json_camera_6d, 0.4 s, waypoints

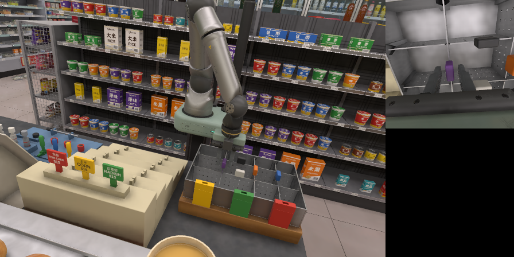R 117 126 867, -12 89 43, 96 21 -17, 32. Base. Camera 548, 11 -89 -43
{"arm": {"position": [0.117, 0.126, 0.867], "rotation": [0.244, -0.398, 0.885, 0.963, 0.209, -0.171], "gripper": 0.032}, "base": [0.000, 0.000, 0.000]}

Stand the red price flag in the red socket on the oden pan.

{"arm": {"position": [0.072, 0.072, 0.820], "rotation": [0.331, -0.375, 0.866, 0.936, 0.245, -0.251], "gripper": 0.032}, "base": [0.000, 0.000, 0.000]}
